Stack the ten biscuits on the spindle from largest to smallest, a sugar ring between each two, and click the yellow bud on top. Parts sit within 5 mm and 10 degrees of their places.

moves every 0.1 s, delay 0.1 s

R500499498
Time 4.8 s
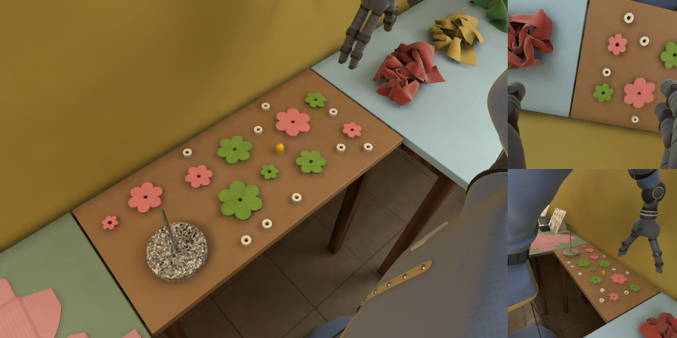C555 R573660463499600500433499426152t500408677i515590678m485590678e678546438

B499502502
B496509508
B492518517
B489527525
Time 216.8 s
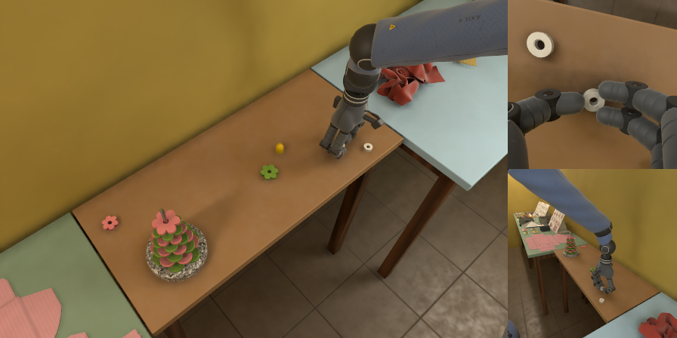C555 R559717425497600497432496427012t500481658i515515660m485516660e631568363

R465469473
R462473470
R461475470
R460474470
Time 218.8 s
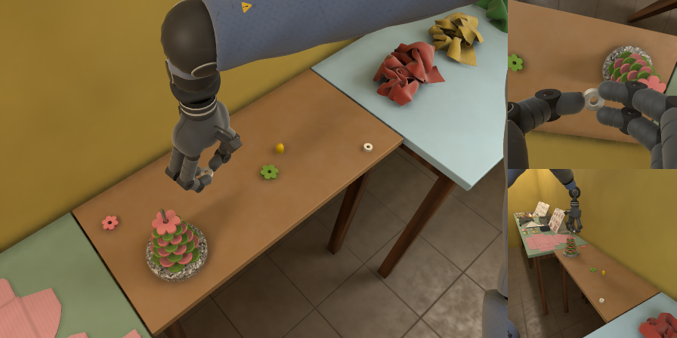C555 R474661361498600497432496427012t500481658i515515661m485515660e582550362

R462482470
R465489472
R477502481
R492512492t500506498i500493496
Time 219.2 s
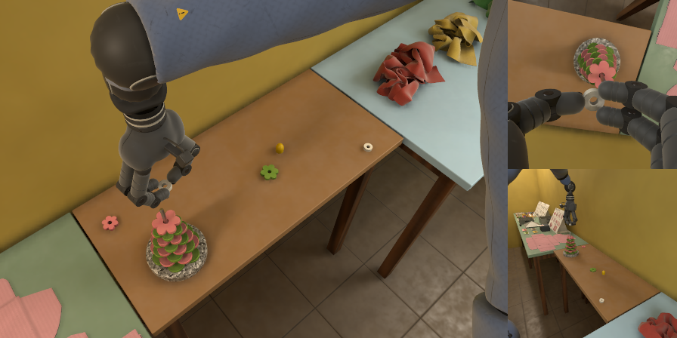C555 R457656349498600497432496427012t500481658i515515661m485515660e567544357

R500510499
R502503500
hold
hold
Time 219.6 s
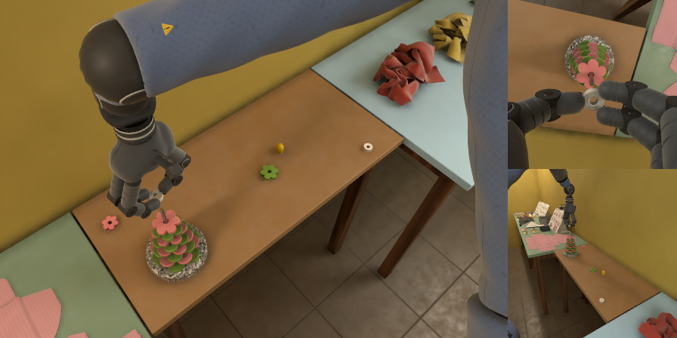C555 R456660349497600496432495427012t500481658i515515660m485515660e567546359

hold
hold
R502498500
hold
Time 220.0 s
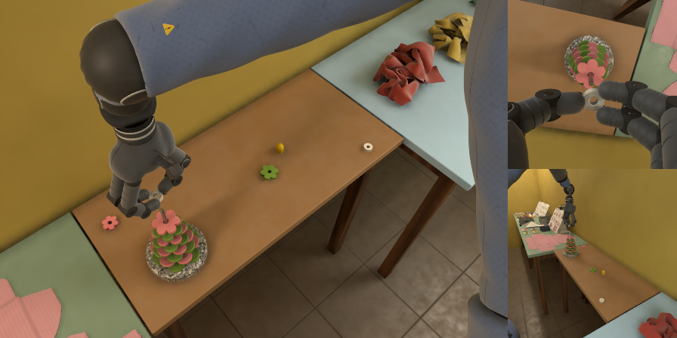C555 R456660349497600496432495427012t500481658i515515660m485515660e567546359

R502498499
hold
hold
R501507498
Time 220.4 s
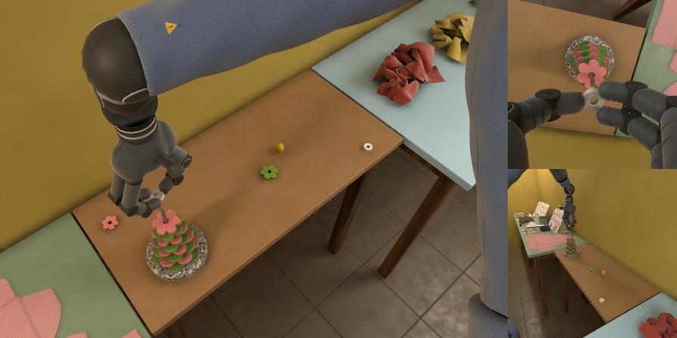C555 R457659349497600496432495427012t500481658i515515660m485515660e568546359

R501515498498500501500
R501518499497500502500i500492495
R501516500497500502500
R501512499498500501500
